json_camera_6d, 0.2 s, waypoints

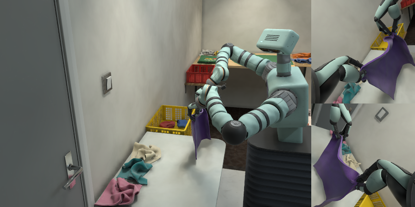R 248 6 1658, -5 94 35, -99 -2 -10, 0, tips 10 25 104, 17 36 103, 6 39 106. L 197 77 1507, 10 87 49, 74 26 -61, 0, tips 18 -52 97, 18 -68 108, 3 -38 103. Base. Camera 997, -3 -93 -36
{"right": {"position": [0.248, 0.006, 1.658], "rotation": [0.086, 0.353, -0.932, -0.995, -0.018, -0.099], "gripper": 0.000, "thumb": [0.010, 0.025, 0.104], "index": [0.017, 0.036, 0.103], "middle": [0.006, 0.039, 0.106]}, "left": {"position": [0.197, 0.077, 1.507], "rotation": [0.660, -0.423, 0.621, 0.745, 0.262, -0.614], "gripper": 0.000, "thumb": [0.018, -0.052, 0.097], "index": [0.018, -0.068, 0.108], "middle": [0.003, -0.038, 0.103]}, "base": [0.000, 0.000, 0.000]}

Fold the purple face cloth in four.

{"right": {"position": [0.248, 0.006, 1.658], "rotation": [0.086, 0.353, -0.932, -0.995, -0.018, -0.098], "gripper": 0.000, "thumb": [0.015, 0.047, 0.096], "index": [0.016, 0.026, 0.098], "middle": [0.004, 0.031, 0.101]}, "left": {"position": [0.198, 0.077, 1.507], "rotation": [0.660, -0.423, 0.621, 0.745, 0.262, -0.613], "gripper": 0.000, "thumb": [0.015, -0.056, 0.095], "index": [0.018, -0.068, 0.108], "middle": [0.004, -0.035, 0.101]}, "base": [0.000, 0.000, 0.000]}
